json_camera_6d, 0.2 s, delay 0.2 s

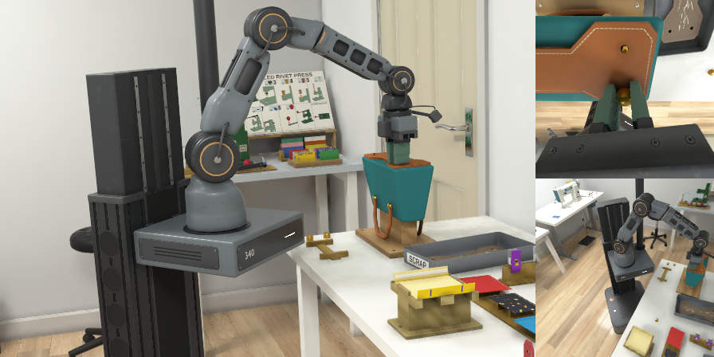R 319 -51 1867, 6 98 18, 40 14 -90, 17. Base. Camera 543, -6 -98 -18
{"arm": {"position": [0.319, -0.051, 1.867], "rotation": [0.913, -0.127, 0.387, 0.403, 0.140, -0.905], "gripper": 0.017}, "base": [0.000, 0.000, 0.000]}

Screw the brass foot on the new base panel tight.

{"arm": {"position": [0.318, -0.050, 1.867], "rotation": [0.894, -0.138, 0.426, 0.442, 0.123, -0.889], "gripper": 0.032}, "base": [0.000, 0.000, 0.000]}
